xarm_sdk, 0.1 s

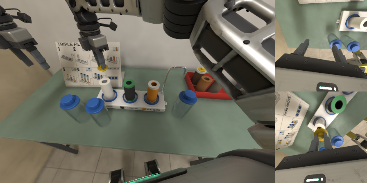R 508 66 267, -1 0 -100, -83 -56 0, 18. L 518 308 292, 0 0 -100, -46 -89 0, 77. Base. Head -12 48. Camera 117 -16 490, 66 -14 -74, -21 -98 0
right.set_servo_cartesian([508.3, 65.9, 267.0, 179.8, 0.2, -56.0])
right.set_gripper_position(139)
left.set_servo_cartesian([517.7, 307.5, 292.1, -180.0, 0.2, -27.7])
left.set_gripper_position(599)
base.move(0.0, 0.0, 0.0)
head.move(-12.0, 47.9)

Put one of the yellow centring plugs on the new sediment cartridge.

right.set_servo_cartesian([511.0, 78.7, 232.0, 179.9, -0.1, -56.9])
right.set_gripper_position(0)
left.set_servo_cartesian([517.8, 307.3, 292.2, -180.0, 0.2, -27.7])
base.move(0.0, -0.1, 0.0)
